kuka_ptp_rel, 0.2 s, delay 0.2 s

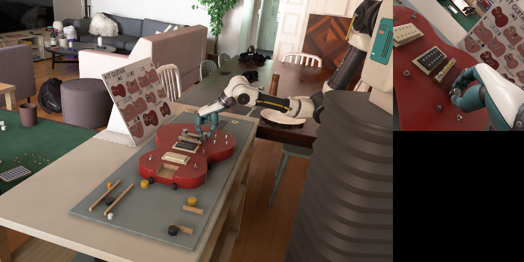R joints 4 14 97 5 -65 15, 469 -328 79, 0 1 -100, 98 -21 0, 11, tips 15 33 124, 24 60 126, 5 59 125, -10 42 57, -22 42 51. Torso joints 444. Base. Camera 607 865 604, -8 -91 -40, -100 5 9

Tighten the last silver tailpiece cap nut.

PTP_REL {A1 5.36, A2 -4.22, A3 -8.15, A4 -12.65, A5 -8.99, A6 22.07}
GRIP(0.0)
